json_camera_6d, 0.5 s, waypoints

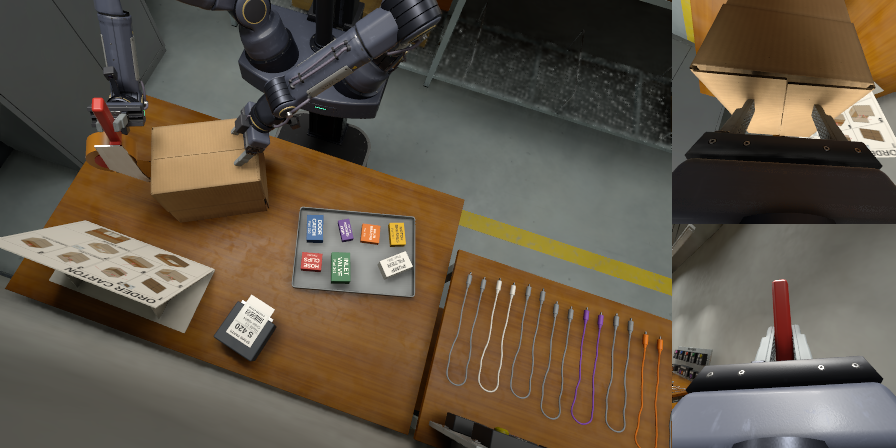R -495 -214 841, 26 49 -83, -96 9 -25, 22. L -257 -203 1010, -62 35 70, 17 93 -31, 83. Base. Camera 1937, 6 -33 -94
{"right": {"position": [-0.495, -0.214, 0.841], "rotation": [0.054, -0.866, -0.497, -0.964, 0.085, -0.253], "gripper": 0.022}, "left": {"position": [-0.257, -0.203, 1.010], "rotation": [0.765, 0.078, 0.639, 0.167, 0.935, -0.314], "gripper": 0.083}, "base": [0.000, 0.000, 0.000]}

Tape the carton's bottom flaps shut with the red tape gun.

{"right": {"position": [-0.470, -0.217, 0.843], "rotation": [0.065, -0.863, -0.501, -0.962, 0.079, -0.260], "gripper": 0.000}, "left": {"position": [-0.256, -0.201, 1.014], "rotation": [0.772, 0.072, 0.632, 0.168, 0.935, -0.311], "gripper": 0.084}, "base": [0.000, 0.000, -0.001]}
